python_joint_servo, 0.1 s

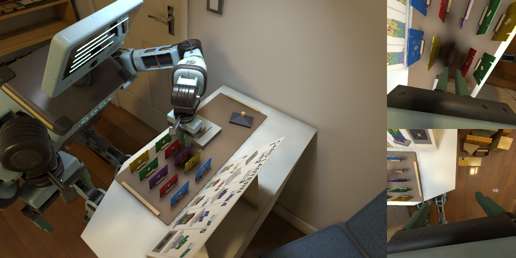R joints 164 62 -88 109 -61 115 -126, 422 -329 232, 0 0 -100, 0 -100 0, 110. L joints 142 22 -90 95 104 -95 -26, 519 66 92, 0 0 -100, -99 16 0, 17. Torso joints 230. Base. Camera 782 -450 757, -28 64 -72, 90 43 3
right.servo_j([2.864, 1.085, -1.542, 1.904, -1.060, 2.014, -2.201])
right.gripper.move(0.110)
left.servo_j([2.486, 0.386, -1.566, 1.658, 1.819, -1.656, -0.453])
left.gripper.move(0.017)
torso.move(0.230)
base.move(0.000, 0.000, 0.000)

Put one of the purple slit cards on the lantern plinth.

right.servo_j([2.865, 1.084, -1.541, 1.902, -1.059, 2.015, -2.201])
left.servo_j([2.485, 0.348, -1.571, 1.635, 1.820, -1.638, -0.518])
